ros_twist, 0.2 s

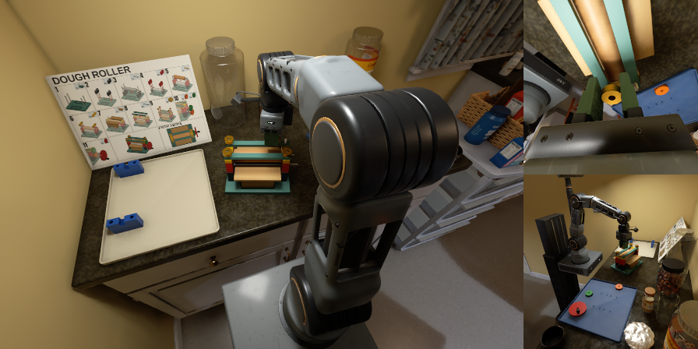R 453 -38 178, 0 0 -100, 88 -47 0, 25. Base. Camera 12 142 602, 59 -20 -78, -32 -95 0

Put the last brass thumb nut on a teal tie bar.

twist: {linear: {x: 0.057, y: -0.130, z: 0.013}, angular: {x: 0.03, y: 0.01, z: 0.52}}
gripper: {position: 0.000}
cmd_vel: {linear: {x: 0.000, y: 0.000}, angular: {z: 0.00}}
